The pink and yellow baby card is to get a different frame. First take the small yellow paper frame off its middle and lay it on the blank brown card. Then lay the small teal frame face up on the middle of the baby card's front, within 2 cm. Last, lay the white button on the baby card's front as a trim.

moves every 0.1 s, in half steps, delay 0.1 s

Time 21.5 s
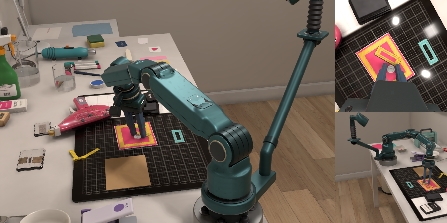C527 R474668544512596524589500455021

R506500506
R510500508
R510500508
R508500509
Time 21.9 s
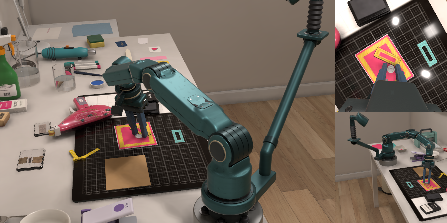C527 R476668545512596524589500455021

R507500507
R506502506
hold
hold
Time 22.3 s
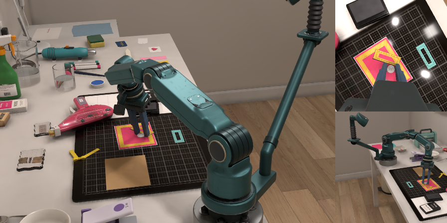C527 R477668547512596524589500455021

hold
R502492499
R506484494502498499500
R513486487502486499500
R521492477500472500500
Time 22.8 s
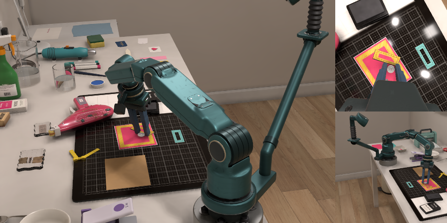C527 R477667546512596524590500455021

R527496472500462500500
R531496469500458500500
R531498469500458500500
R530500468499458498500
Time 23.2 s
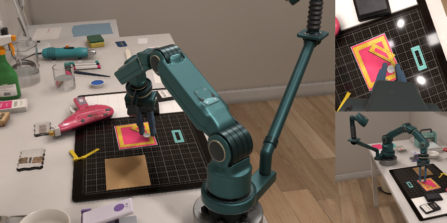C527 R482666542506596527597500475021

R530500468499460498500
R530498468502460499500
R531498469500460500500
R529500471499460498500
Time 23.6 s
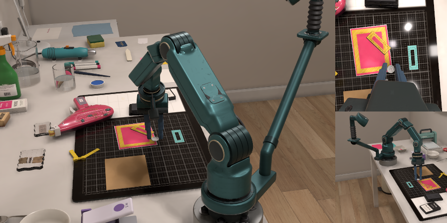C527 R487665536499596528600500501021

R524504474499474498500
R520508479
R516510483
R513510487
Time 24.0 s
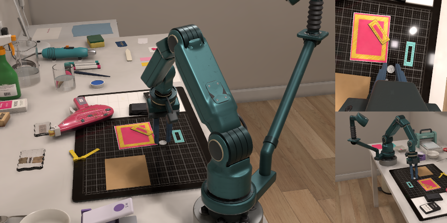C527 R492666531495596528598500519021

R509508492500500500500
hold
hold
hold
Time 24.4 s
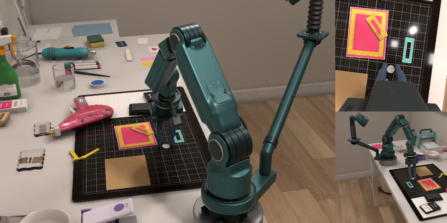C527 R494667530495596528598500519021

R500502500
R500504500
R500504500
R500504500
R500506500
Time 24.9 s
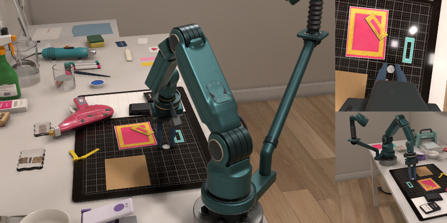C527 R494668530495596528598500519021

R500506500
R500506500
R500500500
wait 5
R500500500500500500519
hold
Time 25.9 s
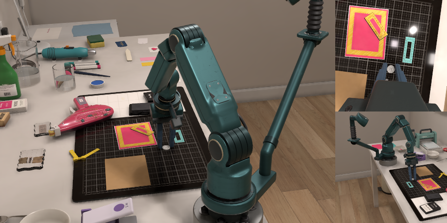C527 R494669530495596528598500519021

hold
hold
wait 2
R500488500
R499478503500496500500
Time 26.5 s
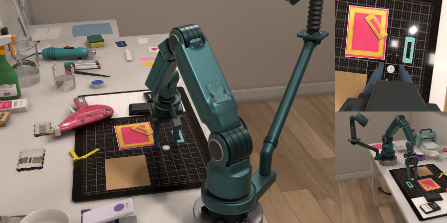C527 R494668530495596527598500519040

R489478516500484500500
R478488532497470499500
R472494543497460499500
R469496545497456499500
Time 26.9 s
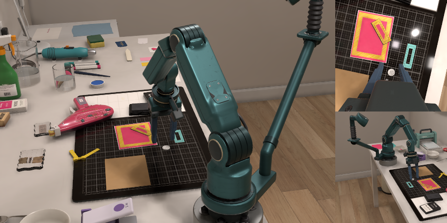C527 R491665533492596526595500531040

R469496545499454498500
R469496545499454498500
R472494546499456498500
R472494546497456499500
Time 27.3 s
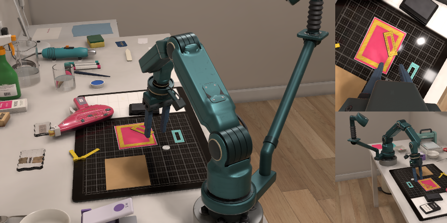C527 R486664542486597521582499557040

R472494543498458501500
R471496541498460501500
R481496530500470500500
R490498518
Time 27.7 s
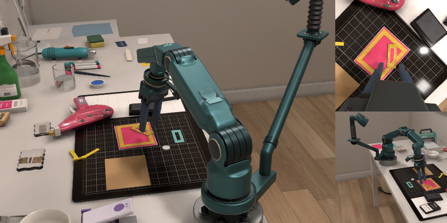C527 R481664549482597515565501576040

R497498507
hold
hold
R499514498503502501500
R498528497503504501500
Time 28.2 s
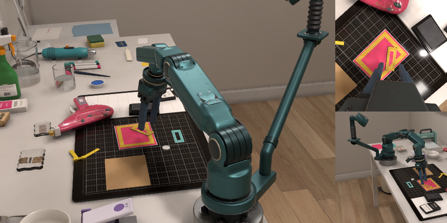C527 R480663550481597514561500579040

R500526496
hold
hold
hold
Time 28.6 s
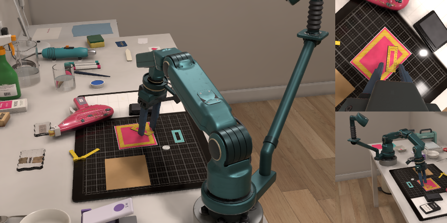C527 R480667550481597516563500578040

hold
R501502502
R499504503
R500506500
R500506500
R500506500
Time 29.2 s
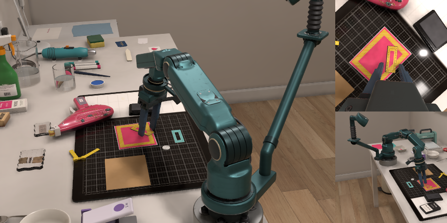C527 R480668550481597516563500578040

R500506500
R500500500
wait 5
R500500500500500500480
hold
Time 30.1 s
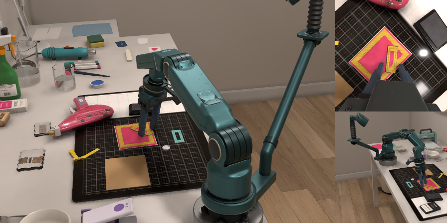C527 R480668550481597516563500578037

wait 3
R500500500500500500490
hold
hold
R500492500
R499486498500504500500
R492488491500516500500
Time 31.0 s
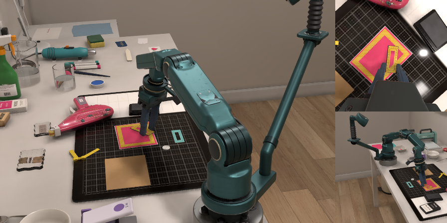C527 R480668550481597516563500578028

R487494482500530500500
R482498478500540500500
R481500477498542501500
R480502475498544501500
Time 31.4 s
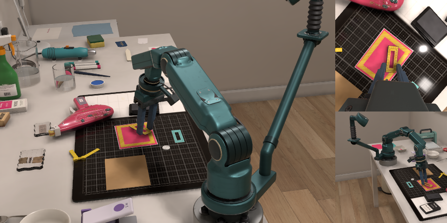C527 R478666548484597519574499567028

R482502474498544501500
R480500475500544500500
R483500475500544500500
R483502475500544500500
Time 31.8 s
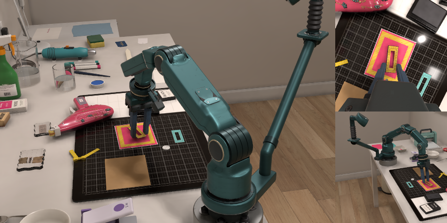C527 R474667543489597522590500544028

R483502475498542501500
R488504484498528501500
R495506491
hold
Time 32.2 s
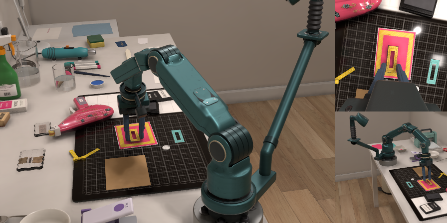C527 R471667539495597524598500520028

hold
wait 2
R498502501
R498504501
R500506500
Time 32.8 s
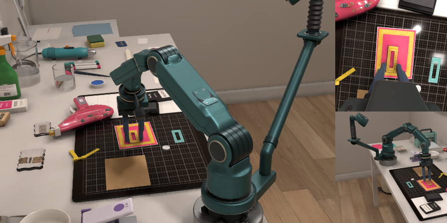C527 R471668538495597523598500519028

hold
R500504500
R500500500
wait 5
R496500490500502500500
R491500482500504500500
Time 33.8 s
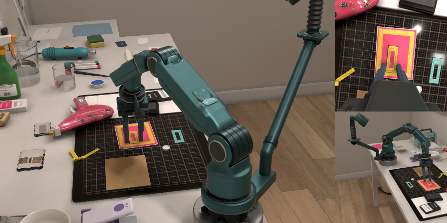C527 R471668538495597523598500519028

R487502475500506500500
R487502475500506500500
R486502473500506500500
R486502473500506500500
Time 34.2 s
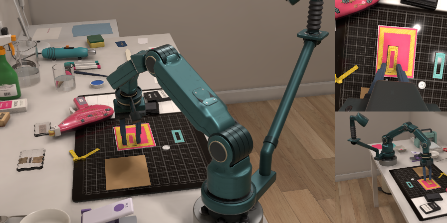C527 R469668535496597524599500516028

R486502473500506500500
R489502474500506500500
R492502484
hold
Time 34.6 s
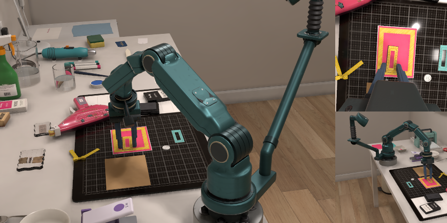C527 R467668530497597524599500512028

hold
hold
R500492500
R500484496498500501500
R501482464498498501500
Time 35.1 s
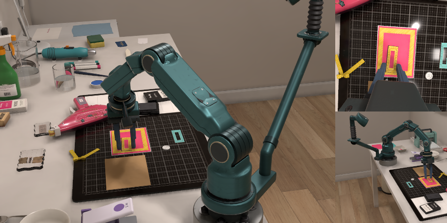C527 R466668529497597524599500511028

R506488426500496500500
R510494398500494500500
R511496388499494498500
R511498388497494499500
